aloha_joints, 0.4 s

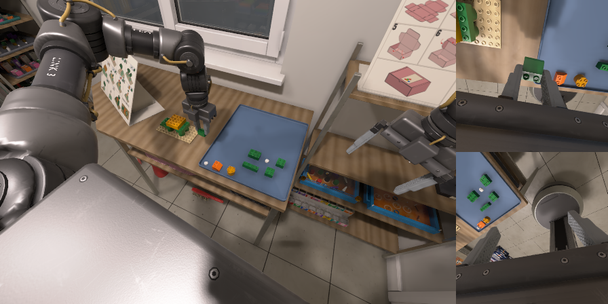R joints 134 22 -130 115 -40 31 -157, 468 -131 286, -5 21 -98, -32 -93 -19, 110. L joints 105 50 -117 106 -72 5 -35, 493 375 124, 0 0 -100, 1 -100 0, 30. Torso joints 716. Camera 115 38 625, 53 31 -79, 51 -86 0
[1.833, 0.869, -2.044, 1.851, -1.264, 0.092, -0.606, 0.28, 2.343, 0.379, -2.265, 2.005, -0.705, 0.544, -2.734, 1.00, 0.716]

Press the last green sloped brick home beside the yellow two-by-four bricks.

[1.848, 1.003, -2.071, 1.619, -1.295, 0.134, -0.372, 0.01, 2.341, 0.379, -2.266, 2.005, -0.705, 0.543, -2.735, 1.00, 0.717]
